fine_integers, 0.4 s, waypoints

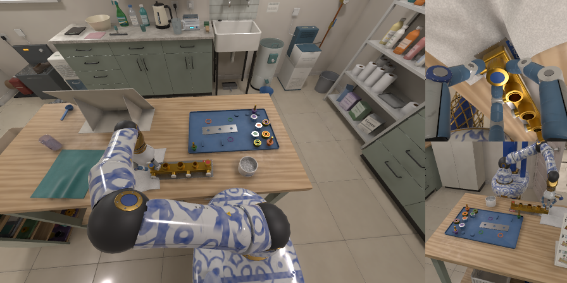R 358 407 945, 0 0 -100, 49 -87 0, 32, tips 0 -25 146, 21 12 145, -19 13 145. Base. Head -4 54. Camera 13 146 1587, 59 -4 -81, -7 -100 0
35758,40737,94462,30375,8012,-40,3231,0,-2547,14575,2057,1198,14473,-1924,1294,14508,0,0,0,-698,9431

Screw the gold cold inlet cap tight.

35771,40755,94434,24002,20342,-20,3103,0,-2494,14574,1873,1098,14485,-1888,1270,14515,1,1,-1,-693,9428
